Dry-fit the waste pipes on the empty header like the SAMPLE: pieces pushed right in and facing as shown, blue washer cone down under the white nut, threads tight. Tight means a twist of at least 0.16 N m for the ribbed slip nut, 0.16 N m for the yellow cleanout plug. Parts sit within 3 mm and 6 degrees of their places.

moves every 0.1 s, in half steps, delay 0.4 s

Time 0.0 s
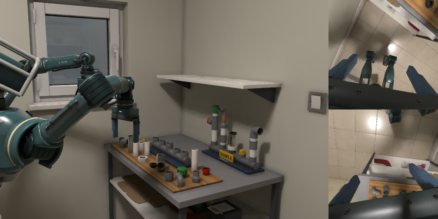C509 R464581549500600500424500565110e454524474 L412557617500600500575500434110e337516619

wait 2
R502500497500502500500
R507498493502504501500
R513498487503506499500
R520498485504510501500e495504479
R523498480504512501500e492504476
R526498476506514502500e491510470
R529500471508516503500e493516464
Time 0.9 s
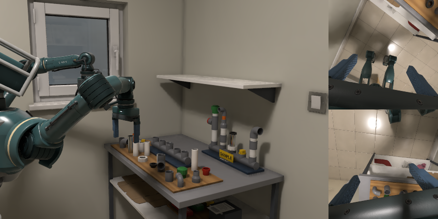C509 R465581547500600501425499567110e454525473 L412557617500600500575500434110e337516619

R532502466509518504500e492518461
R535506463509520504500e492522458
R534510460511522505500e492528458
R534512460511522505500e493532457
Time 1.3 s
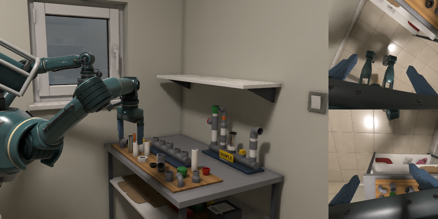C509 R471581542499600506433495574110e452527467 L412557617500600500576500434110e337516619

R531518461512522508500e495536458
R530524462512520511500e496542459
R528530466514520512500e496550459
R525536471514518512500
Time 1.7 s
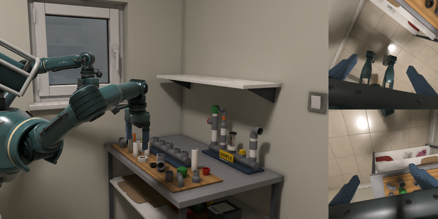C509 R477582535496599513443487581110e451531460 L412557617500600500575500434110e337516619

R519544479514516515500
R516548487513514516500e507560478
R511552495513512516500e513564487
R506556506510510517500e514566490
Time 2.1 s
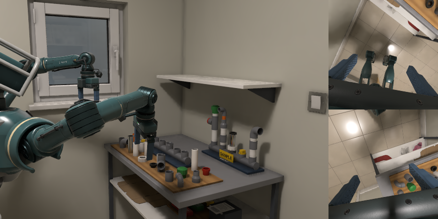C509 R483588528492597524458475587110e450541451 L412557617500600500575500434110e337516619

R499556519510506517500e519564501
R494556530510502517500e524562511
R490554539509498516500e527556518
R488552547505496513500e531550526
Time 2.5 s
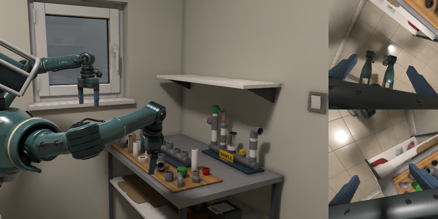C509 R486600526482592536471460587110e452557445 L412557617500600500575500434110e337516619

R483548554504494512500
R480544559502490511500e534540540
R477538559500488507500e532528546 Le499496502
R476532561498488503500e534516550
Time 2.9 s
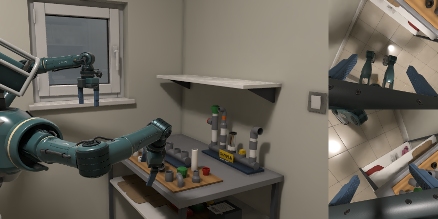C509 R484611534472587541476452584110e458569449 L412557617500600500575500434110e337516619

R477526562496486499500e534508554
R479524556492486497500e531498557 Le500502500
R484518549492486494500e528488555
R486514546491486492500e526480554
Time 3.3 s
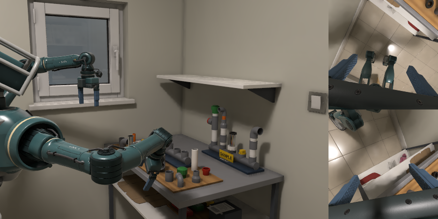C509 R479619547463585539472450582110e464575459 L412557617500600500576500434110e337516620

R490510539488488489500e520474552 Le500502500
R496506531487490487500e515468549 Le501504498
R503502524487490484500e511462544
R509500518488490482500e508458542
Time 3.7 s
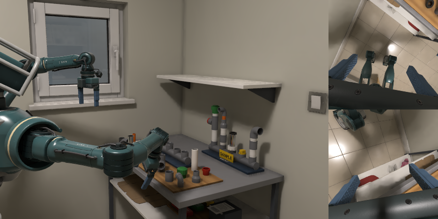C509 R476624558463588529461456581110e470573471 L412557617500600500575500434110e337516620

R514496515488492482500e504454537
R519494508488496482500e502458533
R521490505488498482500e498456528
R523490501488498482500e497458527
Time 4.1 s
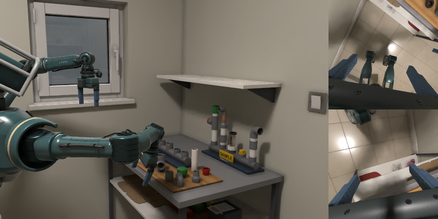C509 R476624563471594518451469582110e473566481 L412557617500600500575500434110e337516619

R526486498490498483500e494458520
R527486496491500484500e493464517
R526486493491500484500e492466512
R523486494493500486500e493472510
